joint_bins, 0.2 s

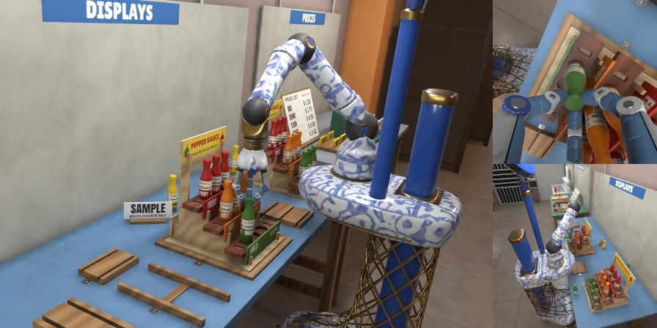R joints -26 41 53 104 -37 55 94, 247 416 202, -3 0 -100, 100 1 -3, 18, tips 0 -18 146, 14 9 145, -14 8 145. Torso joints 593. Base. Camera -299 1527 715, 43 -84 -32, -87 -48 9

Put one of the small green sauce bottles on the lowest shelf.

127 130 126 129 126 125 129 6 128 128 128 128 128 128 128 128 128 128 128 128 128
